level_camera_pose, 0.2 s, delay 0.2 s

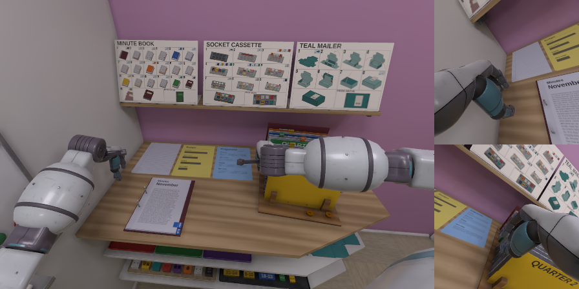R 183 525 634, 7 94 34, 19 -35 92, 14, tips 22 41 153, 34 75 154, 9 75 154. L -430 578 648, -1 100 6, 25 6 -97, 52, tips 21 -22 153, 30 -94 154, 6 -95 154. Base. Head -26 34. Camera 735, 0 56 83, 100 0 0
R546631409507594534519465592014t500500500i500500500m500500500 L393645412499600506525506403052t500500500i500500500m500500500 B500500500 E500500

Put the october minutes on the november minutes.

R549631408507594534520465592015i500501500 L393644412499600506525506403052
